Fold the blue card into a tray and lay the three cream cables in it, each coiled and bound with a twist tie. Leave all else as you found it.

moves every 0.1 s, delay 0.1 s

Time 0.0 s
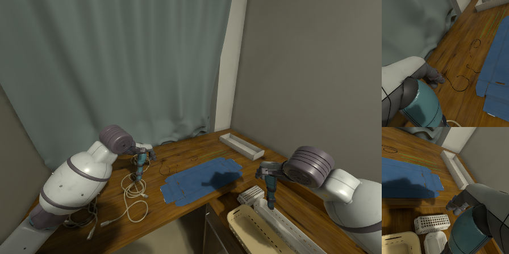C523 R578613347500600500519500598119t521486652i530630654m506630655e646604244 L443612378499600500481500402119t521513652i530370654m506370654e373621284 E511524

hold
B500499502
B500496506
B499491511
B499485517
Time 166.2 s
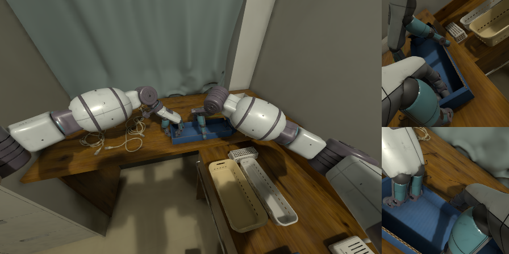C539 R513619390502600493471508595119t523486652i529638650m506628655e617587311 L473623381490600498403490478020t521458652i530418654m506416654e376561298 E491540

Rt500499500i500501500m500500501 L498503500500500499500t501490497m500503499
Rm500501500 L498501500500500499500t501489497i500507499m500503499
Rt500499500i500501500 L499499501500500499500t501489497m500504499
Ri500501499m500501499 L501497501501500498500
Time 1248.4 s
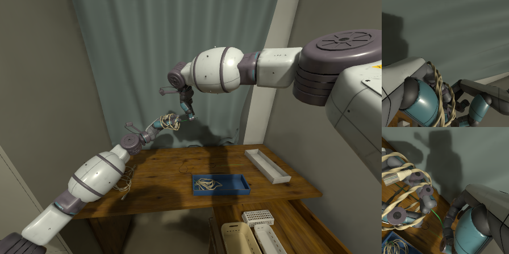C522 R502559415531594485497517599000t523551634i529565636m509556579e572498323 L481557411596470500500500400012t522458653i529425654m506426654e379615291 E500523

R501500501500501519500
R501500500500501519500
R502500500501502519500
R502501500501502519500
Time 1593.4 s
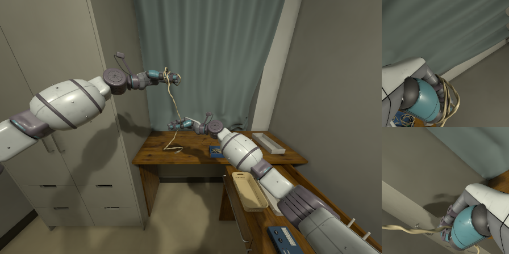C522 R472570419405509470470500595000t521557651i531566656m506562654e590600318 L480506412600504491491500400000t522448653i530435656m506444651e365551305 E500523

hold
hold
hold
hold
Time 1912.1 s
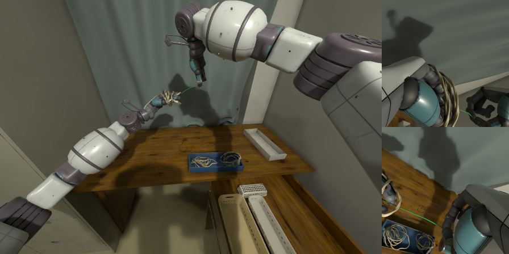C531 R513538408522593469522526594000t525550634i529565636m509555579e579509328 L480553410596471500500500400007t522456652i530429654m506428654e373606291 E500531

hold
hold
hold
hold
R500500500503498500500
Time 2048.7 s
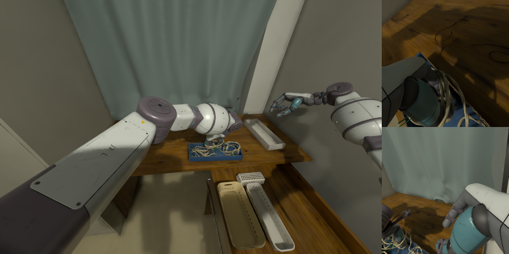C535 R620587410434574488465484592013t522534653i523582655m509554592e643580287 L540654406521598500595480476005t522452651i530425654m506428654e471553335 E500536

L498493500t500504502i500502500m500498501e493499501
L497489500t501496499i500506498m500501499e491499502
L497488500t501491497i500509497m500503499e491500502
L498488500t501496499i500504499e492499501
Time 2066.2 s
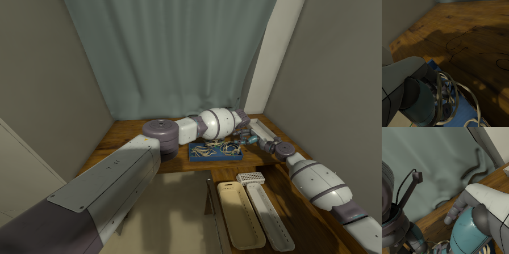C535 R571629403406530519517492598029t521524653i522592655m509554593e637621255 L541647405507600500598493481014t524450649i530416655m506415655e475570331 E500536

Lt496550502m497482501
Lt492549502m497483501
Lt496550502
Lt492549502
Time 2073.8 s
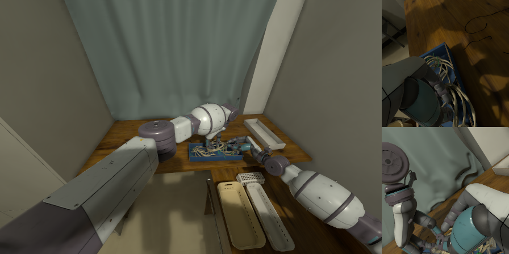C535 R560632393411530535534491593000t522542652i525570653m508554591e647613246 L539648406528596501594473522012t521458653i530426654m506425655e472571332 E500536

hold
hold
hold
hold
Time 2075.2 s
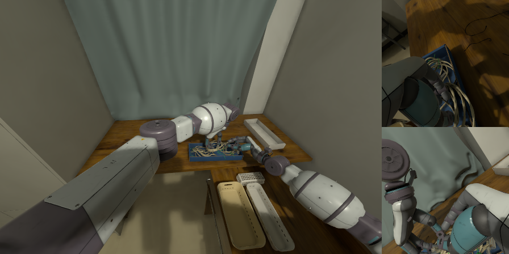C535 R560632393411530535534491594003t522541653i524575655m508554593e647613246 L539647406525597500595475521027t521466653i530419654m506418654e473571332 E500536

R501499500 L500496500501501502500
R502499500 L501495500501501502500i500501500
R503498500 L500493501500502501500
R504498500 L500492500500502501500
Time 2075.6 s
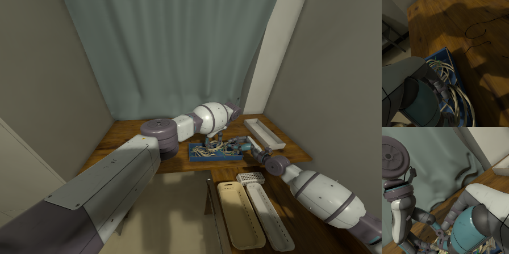C535 R560631393411530535534491594003t522541653i524575655m508554593e647612246 L539645406523597501595478520031t521467653i530416655m506416654e474569332 E500536

R506496500 L499490500
R507495500 L499489500501502500500
R508494500 L499488501501503499500
R509494500 L499487500500503499500
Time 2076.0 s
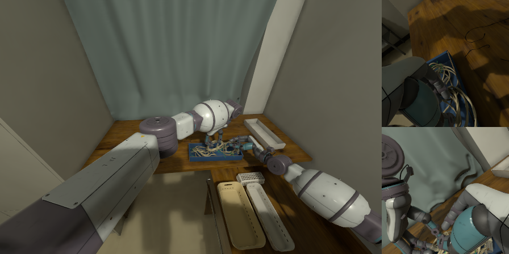C535 R563630393411530535534491594003t522541653i524575655m508554593e650609246 L539641406522598501596478517030t521467653i530417655m506416654e473568333 E500536

R510493500 L499485500500502499500
R511493501e517463510 L499485500501503499500
R510493501e520453515 L499485500501503499500
R511492500e517453514 L499485501500503499500
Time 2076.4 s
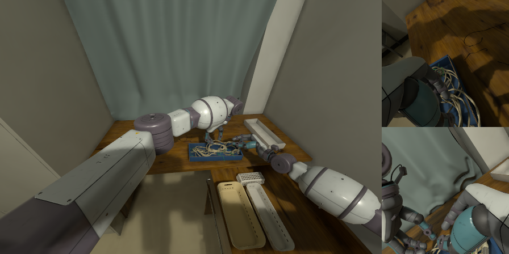C535 R566628393411530535534491594003t522541653i524575655m508554593e655599248 L538636406523597501596477513030t521467653i530417655m506416654e469565334 E500536

R509497499499500500500 L499492500
L500496500
hold
hold
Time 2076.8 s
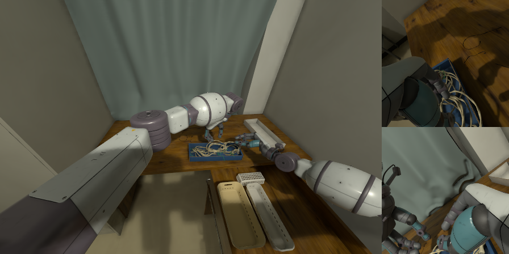C535 R570626393411530535534492594003t522541653i524575655m508554593e660586252 L538632407524597500597476510030t521467653i530417655m506416654e468563335 E500536

hold
R500500500
R500498502501499499500 L498499500501503500500
R500495504502497497500e503483510 L496496499503508500500
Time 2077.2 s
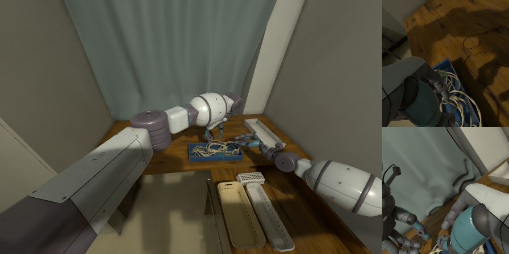C535 R570626393411530535534492594003t522541653i524575655m508554593e660585252 L538632406524597500597476510030t521467653i530417655m506416654e468563334 E500536

R502493504503496496500e504474514 L493494499504512500500e476493505
R503492503503495496500e504470515 L491493499504515500500e472491505
R504490503503494495500e503469515 L491491499504517499500e470491504
R504490504504493494500 L491491498504518499500
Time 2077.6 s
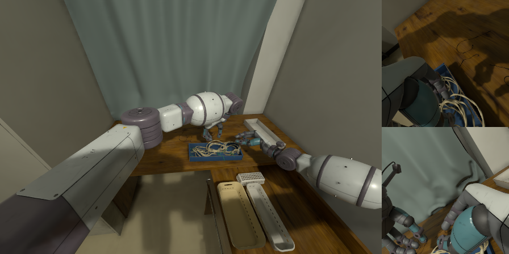C535 R571623394411533532529486595003t522541653i524575655m508554593e661576257 L536629406524597501597476494030t521467653i530417655m506416654e459561336 E500536

R504491505504493494500 L490491498505519500500
R503491505504493494500 L490492498505519500500
R503490505504494494500 L490491498504519500500
R503490504504494494500 L491490498504518499500
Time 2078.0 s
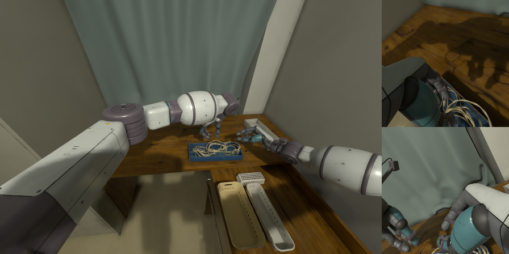C535 R572620395411538526520480596003t522541653i524575655m508554593e661565262 L532626405524597501592477470030t521467653i530417655m506416654e446558337 E500536

R504491504503494494500 L491491498505518499500e470490499
R504490505504493494500 L490492498505518500500e470489498
R504490505504493494500 L489491499505519500500e470490497
R503491504504494494500 L490492498504519499500e471493497
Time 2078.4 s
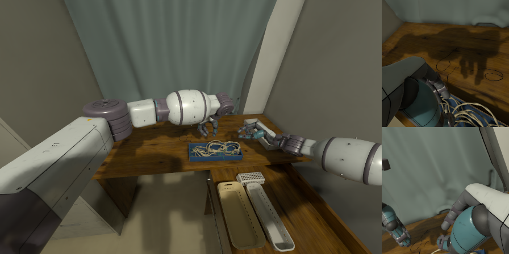C535 R574615397413545520508472596003t522541653i524575655m508554593e661558266 L528622405525597501579481442030t521467653i530417655m506416654e434554337 E500536

R503490505504494494500 L490491498505518499500
R503491505504493494500 L491491498505518499500
R503491505504493494500 L491492499505518500500
R502493505504493494500 L490493500505518500500
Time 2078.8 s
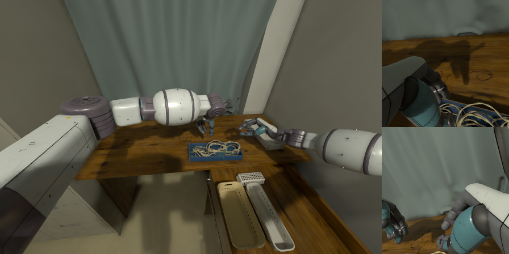C535 R575612399415550516498467594003t522541653i524575655m508554593e660553270 L524619404525597501563484424030t521467653i530417655m506416654e421551335 E500536

R501495506504493494500 L490495500504519499500e472495493
R500496506504493494500t500503500i500497500 L491496500504519499500
R499498506504493494500 L491496500505518499500
R499499507504493493500i500496500 L491498501505518500500
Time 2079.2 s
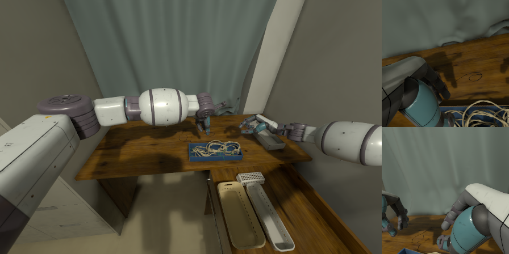C535 R576610401419558510484462591003t522542653i524575655m508554593e658549274 L520616403525597500536491407030t521467653i530417655m506416654e410549332 E500536

R498500507505493493500t499503500i500496500 L491499501505518500500
R497501508505493493500i500496500 L492500502505519499500e477500491
R497504507505492493500t500503500i501496500 L492501502505519499500e478500491
R496504508505492493500t500503500i500496500 L491501502505518499500e479501491
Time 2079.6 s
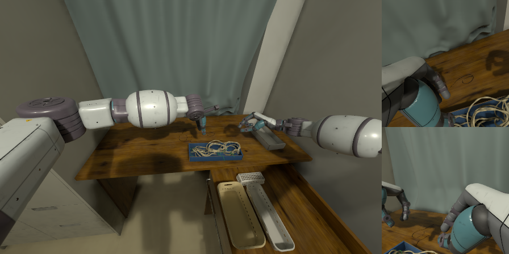C535 R576610403423564506472458587000t521545653i524571655m508554593e655547280 L517615404525597501514497401030t521467653i530417655m506416654e401550329 E500536

R496505508505492493500t500503500i500496500 L491502502504518499500e481502491
R495505508505492493500t500503500i500497500 L491502503504518499500e482502491
R496504509505492492500t500503500 L491501504505518500500e484501491
R495506508505492492500t500502500 L492503503505518500500e486500492
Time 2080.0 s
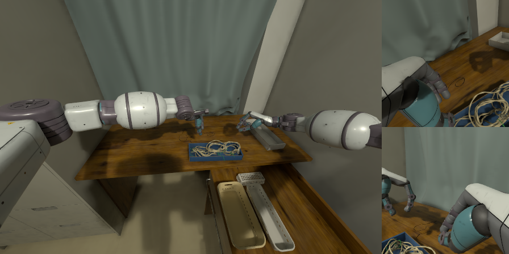C535 R574612407431572502457455578000t521548653i525566655m508554593e650546286 L513616405526597500483505401030t521467653i530417655m506416654e393550325 E500536

R495505508505492493500t500503499i501495499m500500499 L492503503505518499500e487499493
R496506507505492493500m500500497 L492503502505519499500
R496505508505492493500m500499496 L492502502505519500500
R496504508505492493500m500500496 L491500503505518500500
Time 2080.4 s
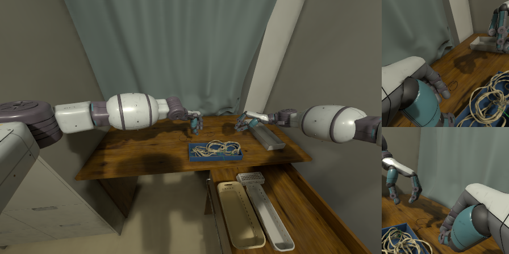C535 R573615410439579500443455569000t521548653i525565655m508554592e645545293 L510618406526597501458512410030t521468653i530417655m506416654e387550322 E500536

R495506507505492492500t500504499m500500496 L492502503504518499500
R495506507505492492500 L491503503504518500500
R495505508505492493500m500500497 L491502503505519500500
R495505508505492493500 L491502502505519500500
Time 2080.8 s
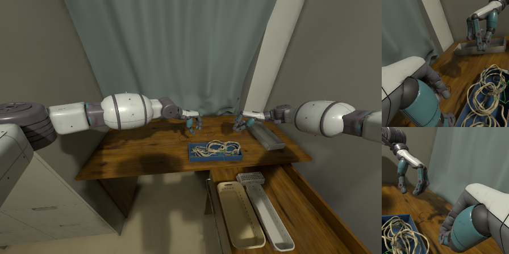C535 R571617413447585500431457558000t521548653i525565655m508554587e640544299 L506618407526597500436517425030t521468653i530417655m506416654e385550321 E500536

R495506508505492493500 L492503502505519500500
R495505508505492493500 L492502502505519500500
R495505508505493492500 L492503503505519500500e504522499
R495505507505492492500 L492503503505519500500e506519501
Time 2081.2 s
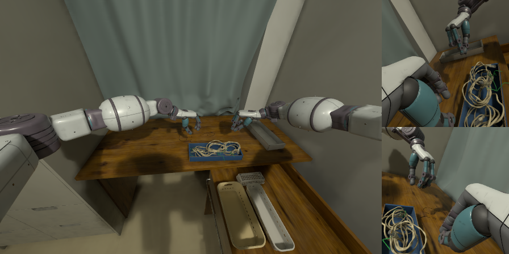C535 R570620416456590501421461547000t521548653i525565655m508554585e634544305 L503619408526597501418522447030t521468653i530417655m506416654e384559320 E500536

R495504507505492493500 L493502503505519500500
R496506507505492493500 L492503502505518500500
R495505507505492493500 L492502502505518500500
R495505507505492492500t500503499 L492502503505519500500
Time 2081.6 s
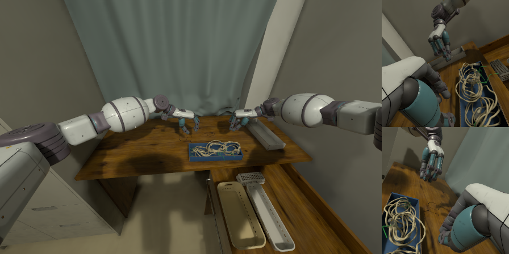C535 R568622419466594503412467534000t521548653i525565655m508554585e629543310 L500620408526597501407525473030t521468653i530417655m506416654e387567320 E500536

R495505507505492492500 L492503502504518501500
R497504505503495495500 L495501502503512501500
R499502502
hold
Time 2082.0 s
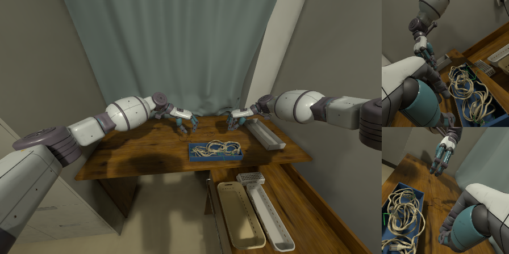C535 R567624422475597506406474523000t521548653i525565655m508554585e624542314 L497620409526596501404526497030t521468653i530417655m506416654e392571322 E500536

Ri500497499 L501500499500500500500
hold
Ri501498499
hold
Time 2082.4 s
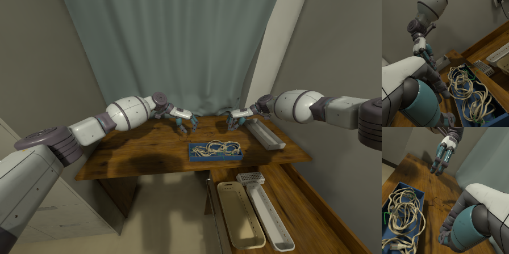C535 R567624422475597506406474523000t521548653i525565655m508554585e623543314 L496620410526597501404526498030t521468653i530417655m506416654e393571322 E500536

hold
L504501498496493499500t500498500i500504500m500503500e495496498
L507503496493486498500t500496500i500505500m500505500
L508503495492483497500t500496500
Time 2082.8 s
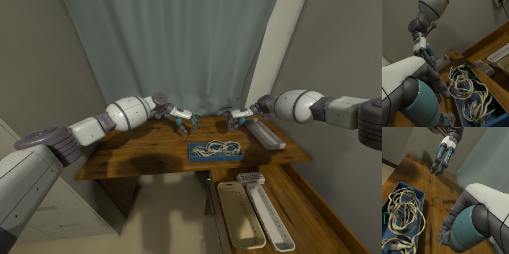C535 R567624422475597506406474523000t521549653i526565655m508554585e623542314 L497620409526596500404526497030t521467653i530417655m506416654e392570322 E500536

L507504495492483497500t500499500i500501500m499500500
L508503495492483496500t500497499i500503499m500501499
L509504495492483496500t500500501i500501500m500501500
L509504495491483497500t500499500i500501500m500501500e490491496
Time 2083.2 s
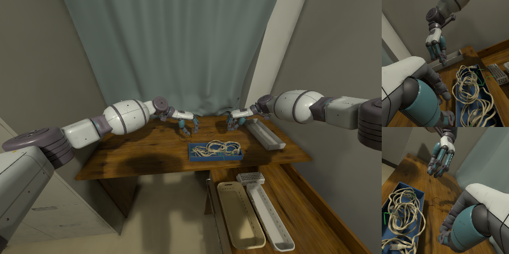C535 R567624422475597506406474523000t521549653i526565655m508554585e623543314 L501622407531595495410528467022t521464653i530422655m505420654e387570319 E500536

L509503495491483497500t500495499i500504499m500502500e491486497
L508502495492483497500t500499500i500499500m500501500e491484497
L508504494492483497500e492484498
L508504495492483497500e495480500
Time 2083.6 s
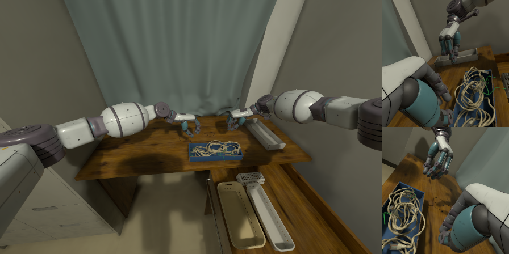C535 R567624422475597506406474523000t521549653i526565655m508554585e623543314 L504623405536593492420526445017t522461653i530425654m506422654e384566318 E500536

L509504495492483496500e497475502
L509502495492483496500e500470504
L508504494492483497500e503470505
L508503495492484498500e502483503
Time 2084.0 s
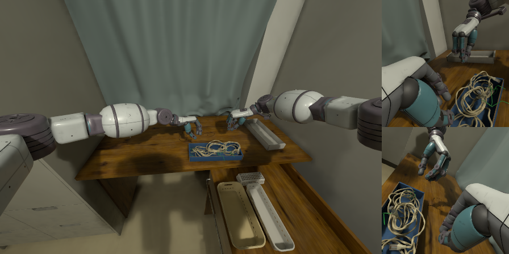C535 R567624423475597506406474523000t521549653i526565655m508554585e623543314 L508625403543590491438522425020t521462653i530422655m506422654e382556319 E500536

L508502495492484498500e501500501
L508506494492483497500
L508503495492483497500
L509503495492484497500
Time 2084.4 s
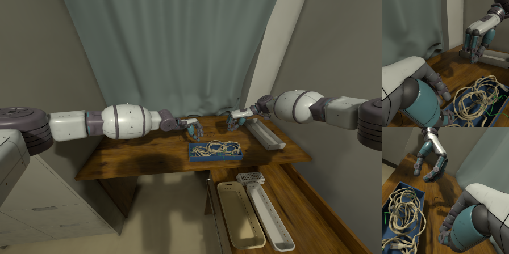C535 R567624422475597506406474523000t521549653i526565655m508554585e623543314 L512626400549587491461513409020t521462653i530422655m506422654e383554319 E500536

L510506495492485497500
L511509495494487498500
L512511496495489498500
L514514496496492499500
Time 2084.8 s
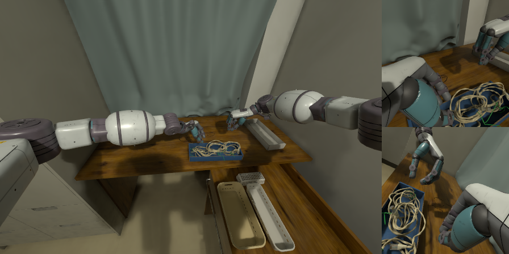C535 R567624422475597506406474523000t521549653i526565655m508554585e623543314 L516628398554584493482504402020t521462653i530422655m506422654e384562319 E500536

L514517497497494499500
L515519497e513516504
L516521497500498500500e514515504
L517522497e515516503
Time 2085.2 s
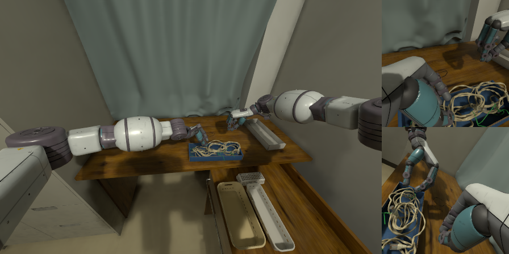C535 R567624422475597506406474523000t521549653i526565655m508554585e623543314 L522635397556583494491500400020t521462653i530422655m506422654e389570320 E500536

L517522497e515517503
L512516498
L506508499
hold
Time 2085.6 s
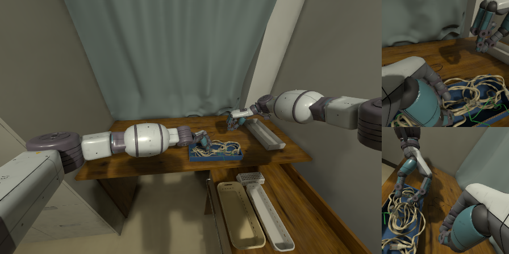C535 R567625422475597506406474523000t521549653i526565655m508554585e623543314 L529644395556583495491500400020t521462653i530422655m506422654e395576322 E500536

Lm500499500
hold
hold
L500500500
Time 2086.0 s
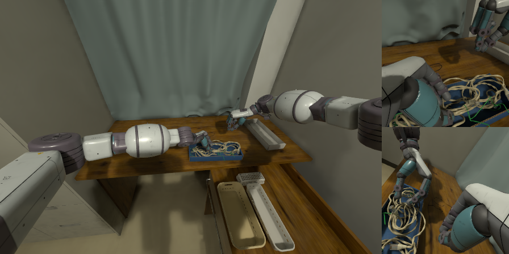C535 R567624422475597506406474523000t521549653i526565655m508554585e623543314 L529644396556583495491500400020t521463653i530422655m506422654e395576322 E500536

Lm500500501
hold
L502504500
L504509500
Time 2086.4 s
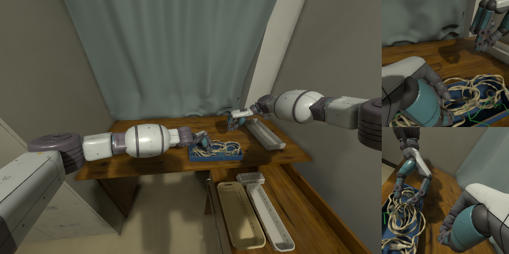C535 R567624422475597506406474523000t521549653i526565655m508554585e623543314 L529644396556583495492500400020t521463653i530422655m506422655e395576321 E500536

L505513500
Rt500502499 L505512501
L506512501
L506511500
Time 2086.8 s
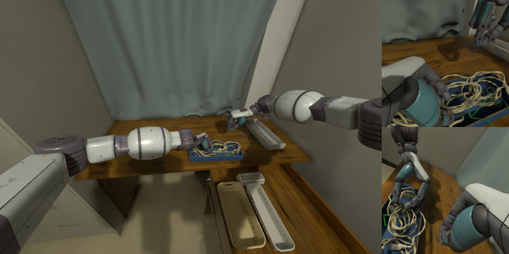C535 R567624422475597506406474523000t521549653i526565655m508554585e623543314 L530648396556583495492500400020t521463653i530422655m506422655e397580322 E500536

L503508499m501499500
L501503500
hold
Lt500498500i500501500m500501500
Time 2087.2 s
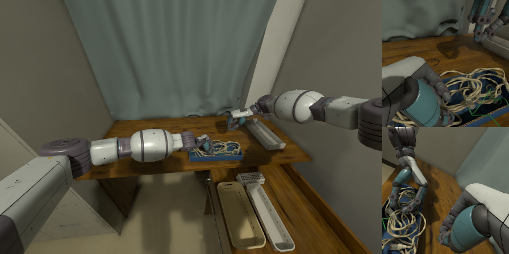C535 R567624422475597506406474523000t521548653i526565655m508554585e623543314 L532651396556583495491500400020t521462653i530422655m506422655e398582322 E500536

Lt500495500i500505500m499505500
Lt500495500
Lt500495500i500505500m500505500
Lt500496500i500505500m500506500
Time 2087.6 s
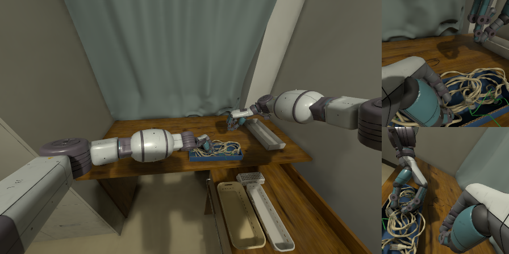C535 R567624422475597506406474523000t521548653i526565655m508554585e623543314 L532651396556583495491500400013t521459653i530425655m506425655e399582321 E500536

Lt500496500i500505500m500506500
Lt500496500i500506500m500506500
Lt500495500i500506500m500506499
Lt500495500i500506500m500506499
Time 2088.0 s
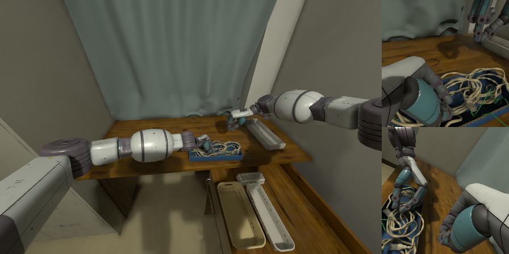C535 R567624422475597506406474523000t521548653i526565655m508554585e623543314 L532651396556583495491500400002t522454653i530431655m506431655e399582321 E500536

Lt500495500i500506499m500506499
Lt500495500i500505499m500505500
Lt500493500
Lt500494498i500506498m500501499
